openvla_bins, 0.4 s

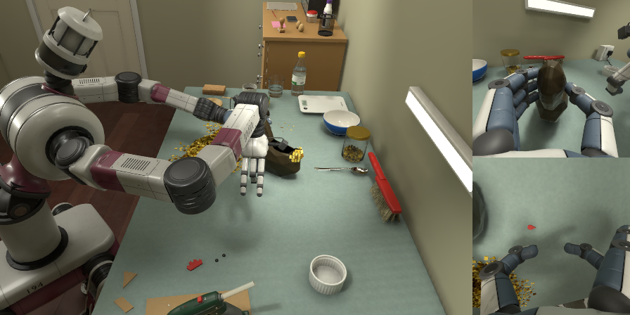R 62 59 1066, 7 87 49, -19 49 -85, 39, tips 0 -29 129, 23 101 131, 0 27 131, -23 102 129. L 94 -93 1203, 89 35 -28, -44 54 -72, 40, tips 0 31 145, 23 -26 146, 0 -28 147, -23 -27 146. Camera 791, 1 -80 -60

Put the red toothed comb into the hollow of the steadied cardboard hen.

87 174 92 126 80 114 79 128 128 128 128 128 128 128 128 128 128 128 128 128 128 128 128 128 128 51 128 128 128 128 128 128 128 128 128 128 128 128
